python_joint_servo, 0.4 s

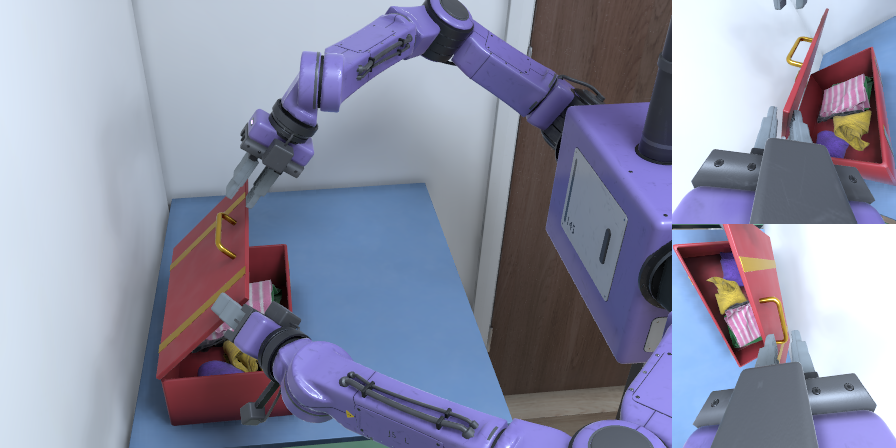R joints 125 22 72 81 -63 -84 -8, 641 -67 315, 58 2 -81, 81 2 58, 23. L joints 88 51 84 91 -1 -19 -134, 661 90 224, 55 -83 -14, -58 -25 -77, 21. Torso joints 671. Base. Camera 560 856 890, -5 -82 -57, -100 7 -2
right.servo_j([2.181, 0.378, 1.249, 1.411, -1.100, -1.462, -0.142])
right.gripper.move(0.023)
left.servo_j([1.535, 0.890, 1.473, 1.588, -0.017, -0.328, -2.344])
left.gripper.move(0.021)
torso.move(0.671)
base.move(0.000, 0.000, 0.000)

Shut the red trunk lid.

right.servo_j([2.116, 0.350, 1.236, 1.355, -1.156, -1.407, -0.175])
right.gripper.move(0.019)
left.servo_j([1.533, 0.888, 1.475, 1.584, -0.016, -0.331, -2.343])
